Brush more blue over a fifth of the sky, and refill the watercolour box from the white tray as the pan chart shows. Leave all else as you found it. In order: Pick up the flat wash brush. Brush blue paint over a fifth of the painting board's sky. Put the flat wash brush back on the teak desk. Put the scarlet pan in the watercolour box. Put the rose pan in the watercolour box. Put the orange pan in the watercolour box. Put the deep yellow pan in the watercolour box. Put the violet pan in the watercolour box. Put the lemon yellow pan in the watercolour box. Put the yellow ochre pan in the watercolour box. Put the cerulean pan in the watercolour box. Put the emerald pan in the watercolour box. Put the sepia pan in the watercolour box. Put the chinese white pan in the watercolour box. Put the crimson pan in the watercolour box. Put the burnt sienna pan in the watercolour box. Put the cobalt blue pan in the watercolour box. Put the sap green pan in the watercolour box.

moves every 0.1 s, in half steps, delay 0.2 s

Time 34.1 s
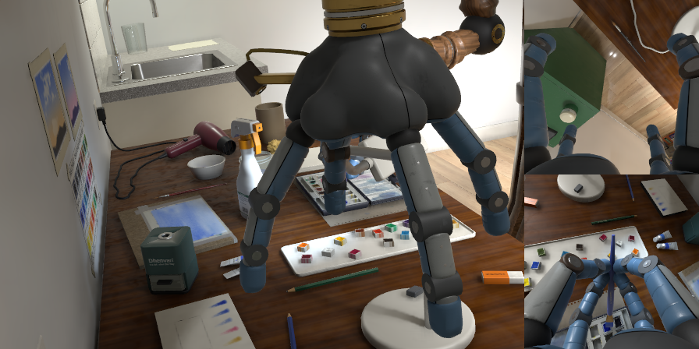C520 R524599523481563424426542553008t500486677i514502677m502514677r487498677e629558629 L514558363500600500478500597195t500610679i610500679m500390679r390500679e542497463

R486498502t504519488
R480498501t504519488
R518500501t504519488
R525500502t504519488
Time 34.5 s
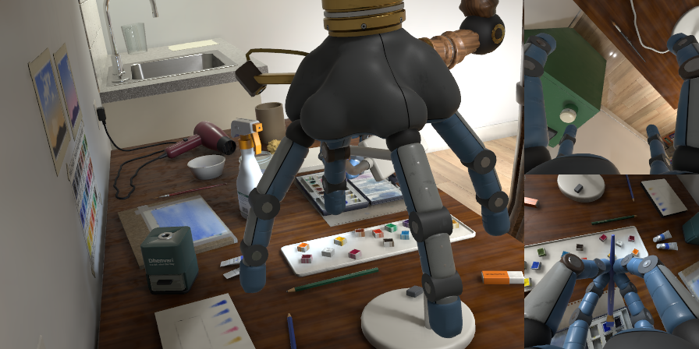C520 R524599523481563424426542553008t500486677i514502677m502514677r487498677e629558629 L514558363500600500478500597195t500610679i610500679m500390679r390500679e542497463

R486498502t504519487
R480500503t504519487
R518500501t504518487r520516486
R525500502t504518488
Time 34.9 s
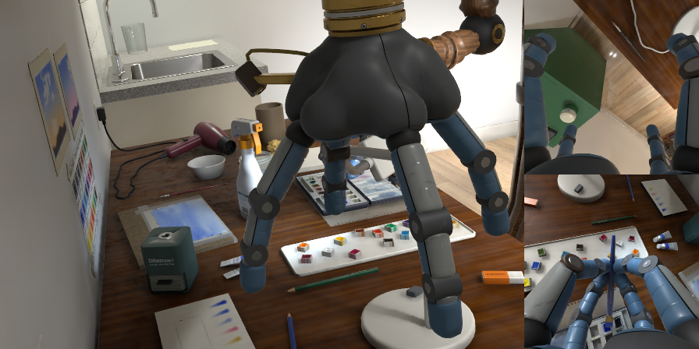C520 R525599523481563424426542553008t500486677i514502677m502514677r487498677e629558629 L514558363500600500478500597195t500610679i610500679m500390679r390500679e542497463

R486500502t504519488
R476498502t504519488
R509500503t504518488
R525500502t504518488
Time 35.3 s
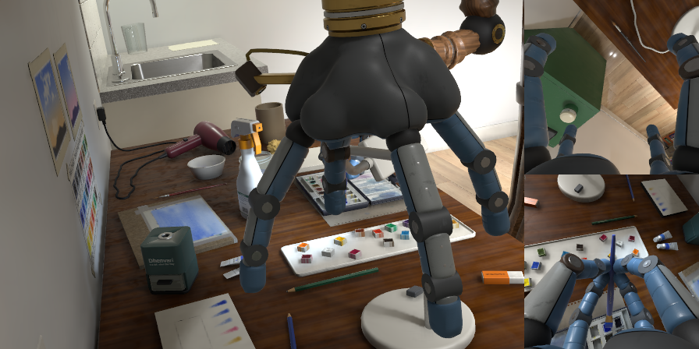C520 R525599523481563424426542553008t500486677i514502677m502514677r487498676e630558629 L514558363500600500478500597195t500610679i610500679m500390679r390500679e542497463

R510498500t504519488
R496498501t504518488
Rt504518488
Rt504518488
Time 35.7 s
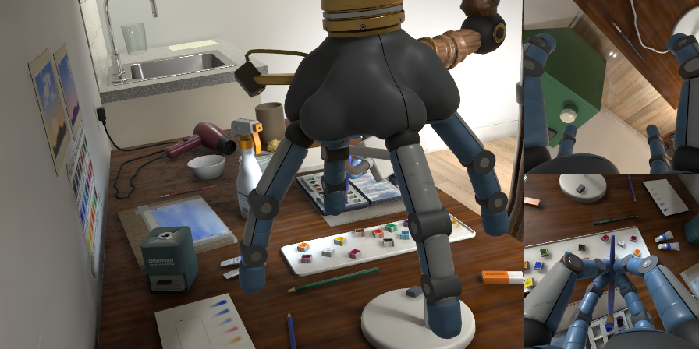C520 R527599523481563424426542553008t500486677i514502677m502514677r487498676e631557629 L514558363500600500478500598195t500610679i610500679m500390679r390500679e542497463

Rt504518488
Rt504518488
R509500503t504518488
R521498505t504518488
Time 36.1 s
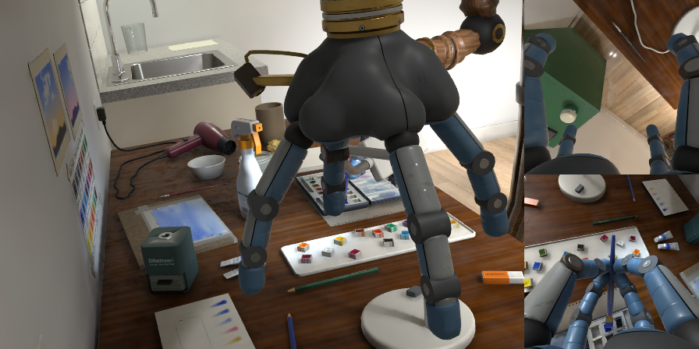C520 R526599523481563424427542553008t500486677i514502677m502514677r487498676e630558629 L514558363500600500478500598195t500610679i610500679m500390679r390500679e542497463

R507498505t504518488
R472498503t504518488
R474498502t504518488
R518500501t504518488
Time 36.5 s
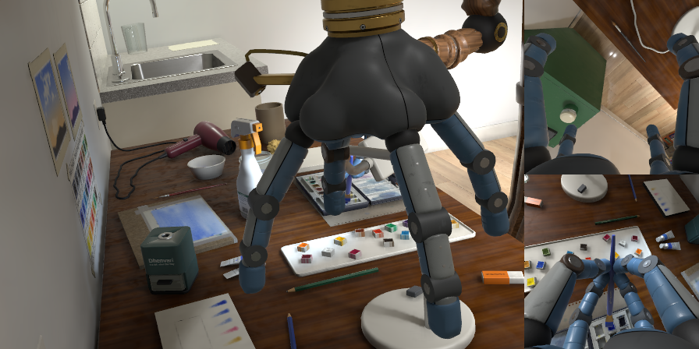C520 R527599523481563424426542553008t500486677i514502677m502514677r487498676e631557630 L514558363500600500478500598195t500610679i610500679m500390679r390500679e542497463

R525500502t504518488
R486498502t504518488
Rt504518488
R518500501t504518488e504498512
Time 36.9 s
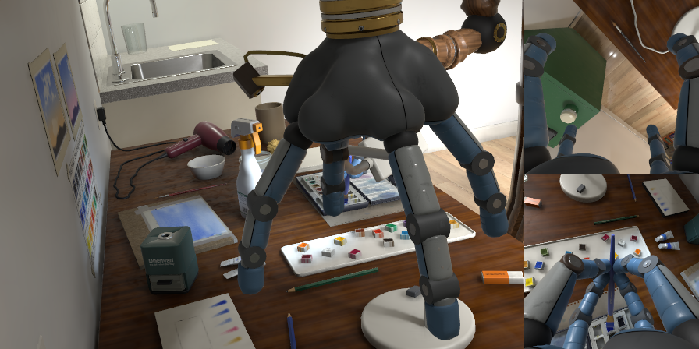C520 R527599523481563424426542553008t500486677i514502677m502514677r487498676e631557629 L514558363500600500478500598195t500610679i610500679m500390679r390500679e542497463

R525500502t504518488
R486500502t504518488
Rt504518488
R518500501t504518488
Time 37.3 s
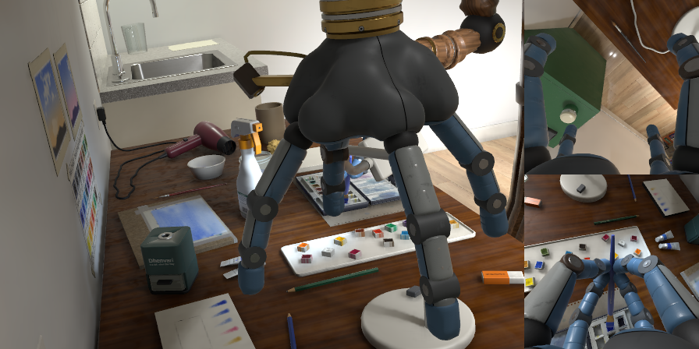C520 R527599523481563424426542553008t500486677i514502677m502514677r487498676e631557630 L514558363500600500478500598195t500610679i610500679m500390679r390500679e542497463

R525498502t504518488
R486498502t504518488
Rt504518488
R518500501t504518488
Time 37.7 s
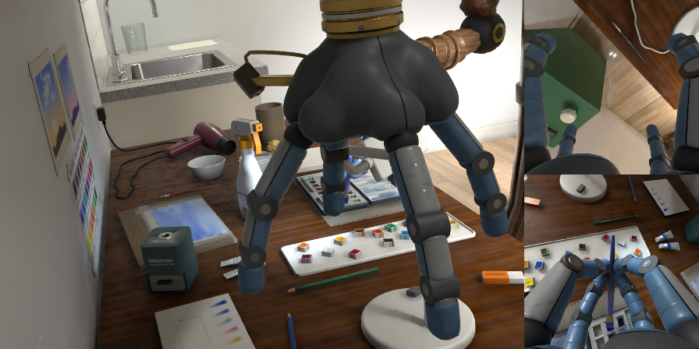C520 R527599523481563424426542553008t500486677i514502677m502514677r487498676e631557630 L514558363500600500478500598195t500610679i610500679m500390679r390500679e542497463

R527500502t504518488
R486498502t504518488
R478498502t504518488
R518500501t504518488
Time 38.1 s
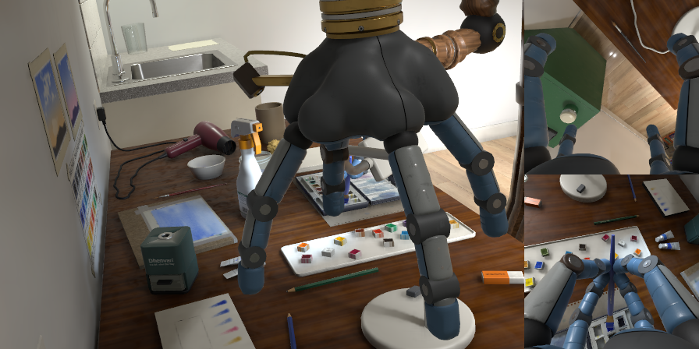C520 R527599523481563424426542553008t500486677i514502677m502514677r487498676e631557630 L514558363500600500478500598195t500610679i610500679m500390679r390500679e542497463

R525500502t504518488
R486498502t504518488
Rt504518488
R519500503t504518488
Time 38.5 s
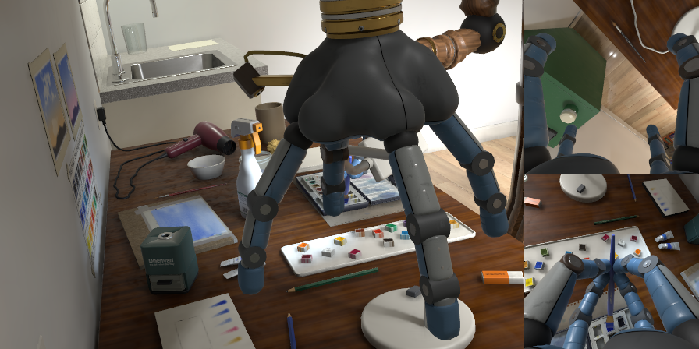C520 R527599523481563424426542553008t500486677i514502677m502514677r487498676e631557630 L514558363500600500478500598195t500610679i610500679m500390679r390500679e542497463

R525500504t504518488
R486500502t504518488
R476500500t504518488
R510500500t504518488
